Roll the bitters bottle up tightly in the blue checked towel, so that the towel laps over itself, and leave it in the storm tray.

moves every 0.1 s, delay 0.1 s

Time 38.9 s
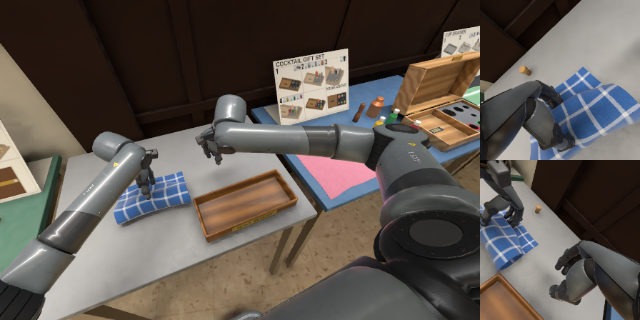C548 R478624365505599487442513580031t517523624i526570624m506570624r485570621e578574325 L421649349513593466533464413066t517495624i527412624m506412624r484412621e409598255

L496496511511500503500
Lt500498500
hold
L500500500t500498500
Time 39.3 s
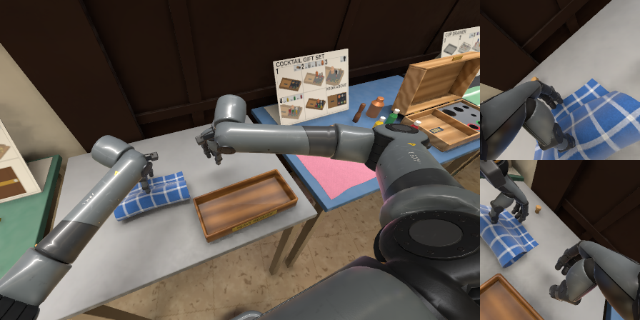C548 R478624365505599487442513580031t517523624i526570624m506570624r485570621e578574324 L419647354508598481534479408066t517495624i527413624m506413624r484413621e408600252

Lt500498500
L500502498502500501500
L501503496504500502500t500498500
L503501490506500502500
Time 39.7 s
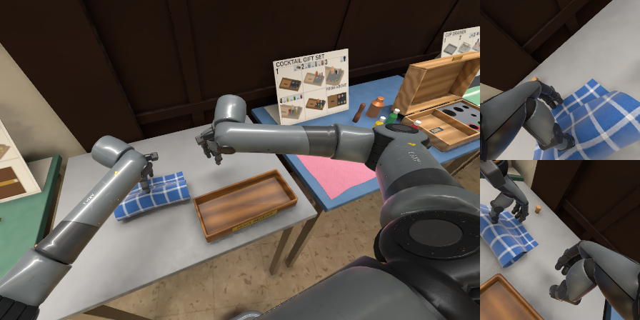C548 R478624365505599487442513580031t517523624i526570624m506570624r485570621e578574324 L419647354507598482534481408065t517494623i527413624m506413624r484413621e408600251

L505499484507499503500t501497500
L506498481508499503500
L506498480509500503500
L506498480509500503500
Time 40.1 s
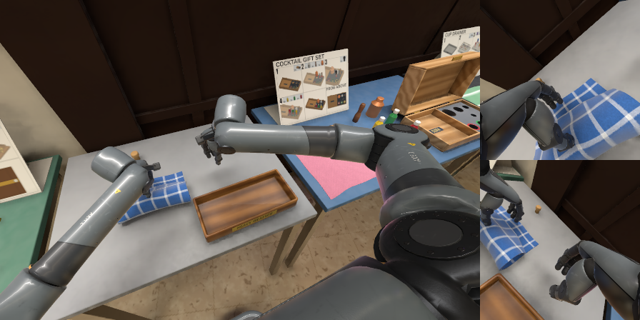C548 R478624365505599487442513580031t517523624i526570624m506570624r485570621e578574325 L421646349503600492535491407064t517493623i527413624m506413624r484413621e406604243

L506499480509500503500e494507472
L507500481509500503500
L507502481508500503500t500501500
L506503482508500503500
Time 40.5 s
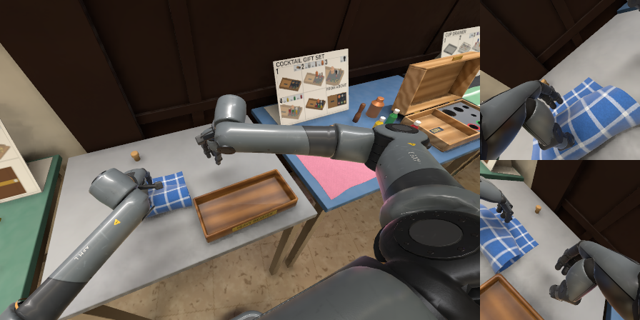C548 R478624365505599487442513580031t517523624i526570624m506570624r485570621e578574324 L424645341498600506535506407063t517492623i527413624m506413624r484413621e404608231

L506503484509500503500
L506501485509500503500
L505499486508500503500
L503499492505500502500
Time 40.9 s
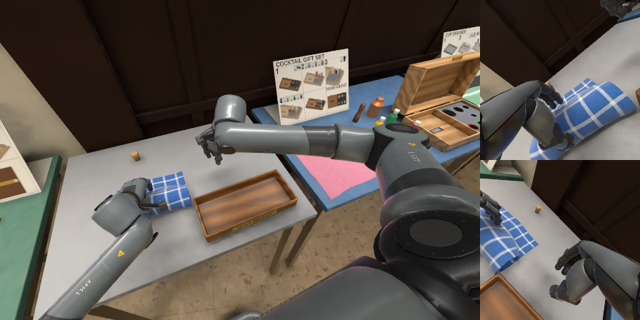C548 R478624365505599487442513580031t517523624i526570624m506570624r485570621e578574324 L427646335493598519535520408064t517493623i527413624m506413624r484413621e405611220

L501500497
hold
hold
R501505509502495502500 L499499502498500500500t500503500i500499500m500498500r500498500
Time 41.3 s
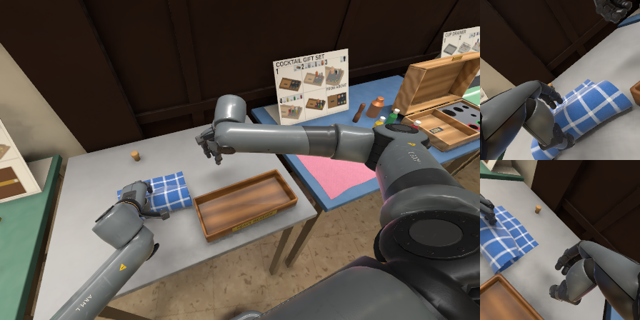C548 R478624365505599487442513580031t517523624i526570624m506570624r485570621e578574324 L428645333492597523534524409064t517493623i527413624m506413624r484413621e406612216

R501509518505489505500 L499498503497500499500i500498500
R502513523506486506500 L500498503496500498500
R502514525506485506500 L500499503496500498500
R502515526506485507500 L499498504496500499500
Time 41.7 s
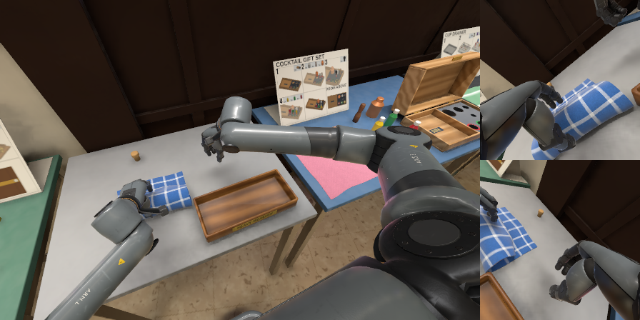C548 R478627372501600493431506572031t517523624i526570624m506570624r485570621e579575324 L427645333493598519535520408068t517495623i527411624m506411624r484411621e405611218

R501514525506485507500e501499500 L498498503496500499500
R502514525507485507500 L499498503496500499500
R502513525507484507500 L499498503496500499500
R502516525506484507500 L499498503496500498500
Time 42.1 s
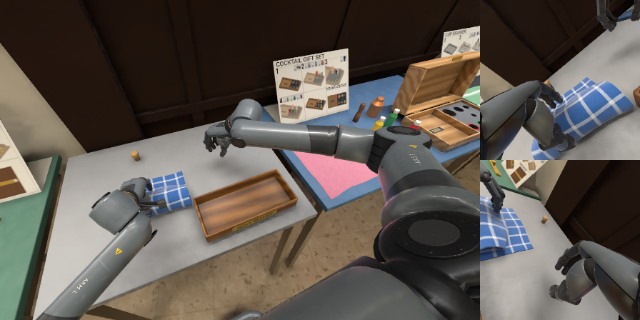C548 R478633383492600501416492554031t517523624i526570624m506570624r485570621e579575324 L427644335495599513535514407068t517496623i527411624m506411624r484411621e405611222

R502518525506485507500 L499499503496500498500
R501525518505489505500 L499499503497500499500
R500531510503494503500 L499499502498500499500
R500530504 L499499502498500499500
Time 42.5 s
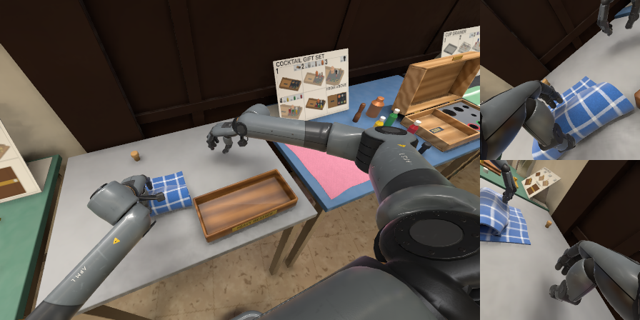C548 R478642393481598506408480535031t517523624i526570624m506570624r485570621e574577325 L427644336497600508535508407068t517496623i527411624m506411624r484411621e404610225

R501523501501499500500 L499498502498500500500
R501512500 L500498501498500500500
hold
R500500499
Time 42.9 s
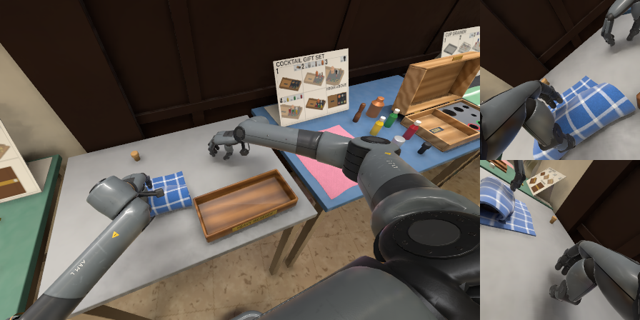C548 R478652394480598507408479532031t517523624i526570624m506570624r485570621e570582324 L426643336498600505535505407068t517496623i527411624m506411624r484411621e404609227

hold
L499501500t500502500i500498500m500498500r500498500
L499507501e498498500
L499513501499500499500
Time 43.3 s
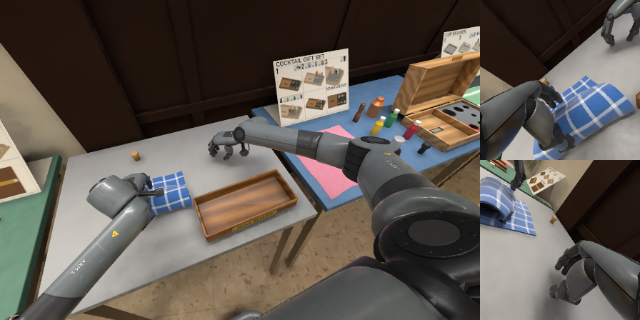C548 R478652394480598507408479532031t517523624i526570624m506570624r485570621e570582324 L426643337498600505535505407069t517496623i527411624m506411624r484411621e404609227

L500516501
L500518500499500500500
L500516500
L500513500
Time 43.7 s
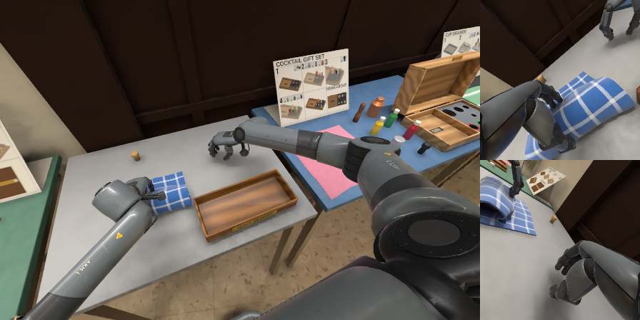C548 R478652394480598507408479532031t517523624i526570624m506570624r485570621e570582324 L426650337499600503535503407072t517497623i528409624m506409624r483409621e405609227

L500508500
hold
hold
L500500499
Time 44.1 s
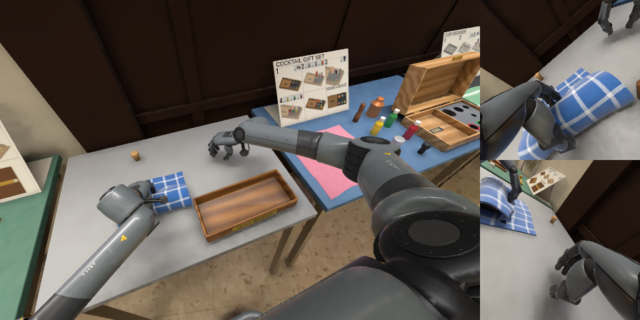C548 R478652394480598507408479532031t517523624i526570624m506570624r485570621e570582324 L426654337499600503535503407072t517497623i528409624m506409624r483409621e406610227

hold
hold
L499500502t500498500i500502500m500501500r500501500
L499500504t500492500i499508500m500507500r501507500
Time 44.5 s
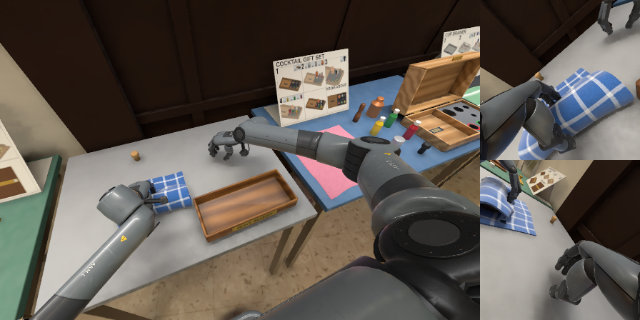C548 R478652394480598507408479532031t517523624i526570624m506570624r485570621e570582324 L426654337499600503535503407072t517497623i528409624m506409624r483409621e406610227

L499500504t500487500i499513500m500512500r501512500
L499500502t500487500i499513500m500512500r501512500
Lt500493500i500504500m500501500r501506500
L500498501t501476497i499512499m500504499r500503500
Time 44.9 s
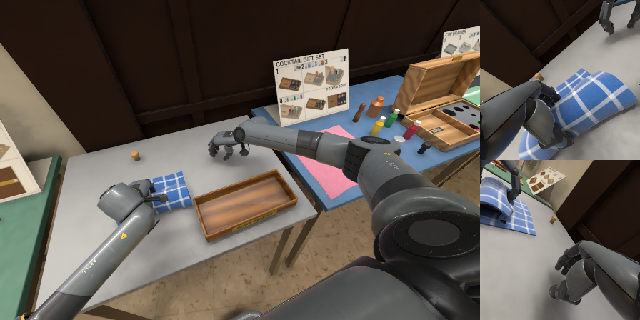C548 R478652394480598507408479532031t517523624i526570624m506570624r485570621e570582324 L426654338499600503535503406055t517491624i527419625m506419625r484420621e406610228

L499493503497500499500t503460491i498520497m500509498r500503500
L498487506495500498500t504456488i498524496m500511498
L498482508494500497500t504457487i498525495m500512498r500506499
L499481506494500498500t504457487i498526495m500513498
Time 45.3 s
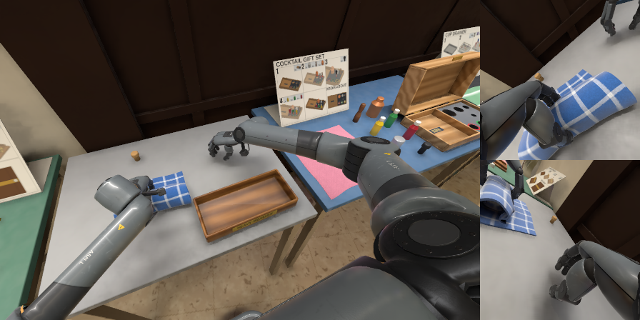C548 R478652394480598507408479532031t517523624i526570624m506570624r485570621e570582324 L425651339501600498535498407052t517487624i527419625m506419624r484419621e406609231

L499487503496500499500t504456486i498527494m500514497
Lt504457487
Lt504459488i498525495r500505499
L500498500t503463490i498524495
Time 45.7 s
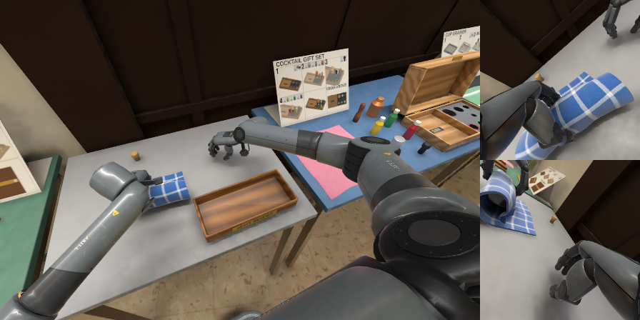C548 R478652394480598507408479532031t517523624i526570624m506570624r485570621e570582324 L425647341503600493536493407052t517487624i527419625m506419624r484419621e405607235

Lt503465492i498522496m500512498
Lt503467492i498521496r500504500
Lt502469493i498520497m500511498
hold
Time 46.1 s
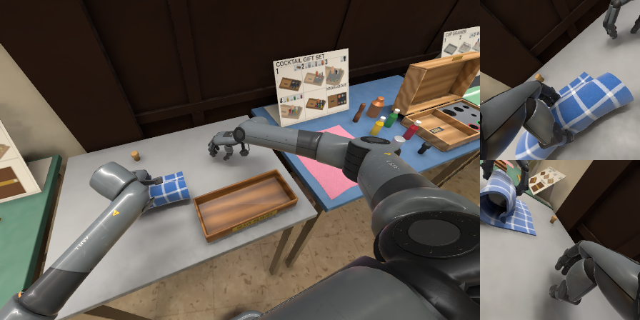C548 R478652394480598507408479532031t517523624i526570624m506570624r485570621e570582324 L425647341502600493536493407052t517488624i527419625m506419625r484419621e405607235

hold
L499499502495500498500t503467493i498521497
L499498504489500496500
L499497505486500495500t503465492i498522496m500512498
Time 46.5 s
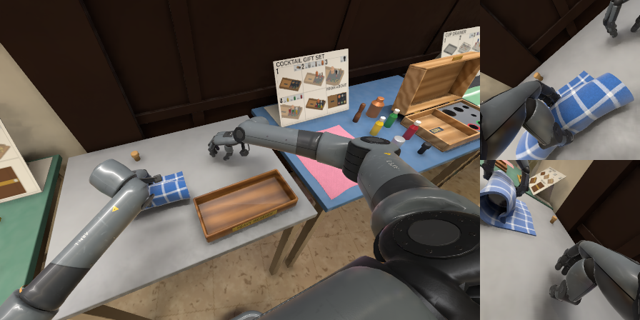C548 R478652394480598507408479532031t517523624i526570624m506570624r485570621e570582324 L424647341505599488535487407052t516488624i527419625m506419625r484419621e405606237

L499498505484501494500
L498498505484501494500t503464492r500505499
L498498506484500495500t503464491
L497501508484500495500
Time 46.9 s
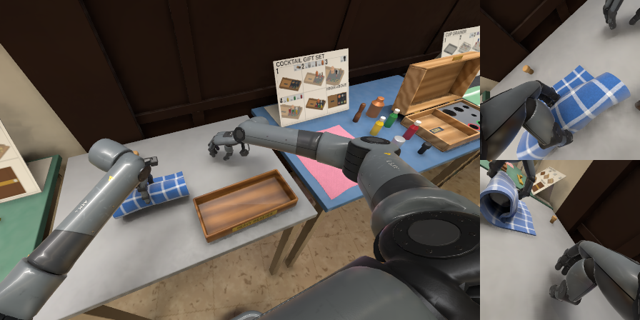C548 R478652394480598507408479532031t517523624i526570624m506570624r485570621e570582324 L424647342513593465533463413052t516488624i527419625m506419625r484419621e407602248

L496504512484500494500
L495507515485500494500t503463491i498523495m500513497
L495508516486500495500
L497509511487500496500
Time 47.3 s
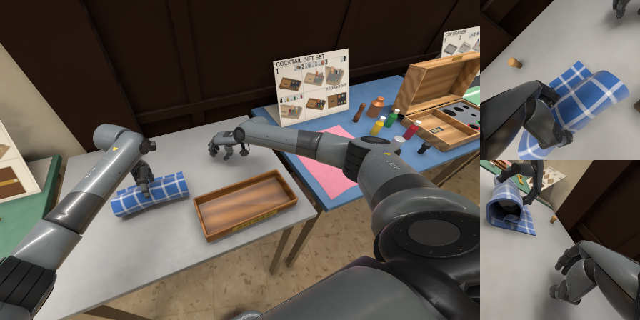C548 R478652394480598507408479532031t517523624i526570624m506570624r485570621e570582324 L422649347521580444528441425052t516488624i527419625m506419625r484419621e413594263

L499509504490500497500
L502506493495500498500
L505502484i498523496
L504502481
